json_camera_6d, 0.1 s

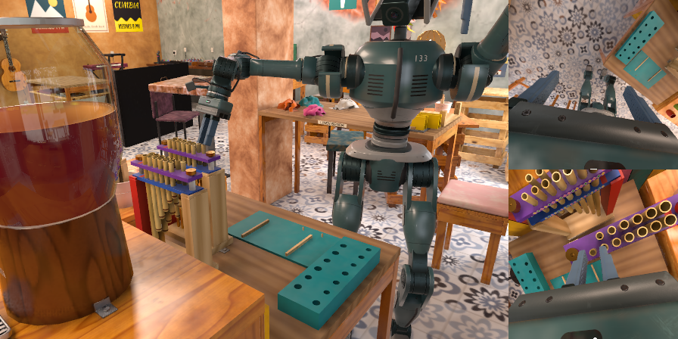R -141 -83 1086, -29 95 8, -62 -25 74, 22. L 494 -288 771, 2 94 34, -96 -8 28, 110. Base. Camera 615, -2 -94 -34
{"right": {"position": [-0.141, -0.083, 1.086], "rotation": [-0.729, -0.168, -0.663, -0.621, -0.246, 0.745], "gripper": 0.022}, "left": {"position": [0.494, -0.288, 0.771], "rotation": [-0.293, 0.331, -0.897, -0.956, -0.077, 0.284], "gripper": 0.110}, "base": [0.000, 0.000, 0.000]}

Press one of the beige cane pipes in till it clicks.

{"right": {"position": [-0.141, -0.086, 1.085], "rotation": [-0.728, -0.163, -0.666, -0.624, -0.246, 0.742], "gripper": 0.022}, "left": {"position": [0.494, -0.288, 0.771], "rotation": [-0.293, 0.331, -0.897, -0.956, -0.078, 0.284], "gripper": 0.110}, "base": [0.000, 0.000, 0.000]}
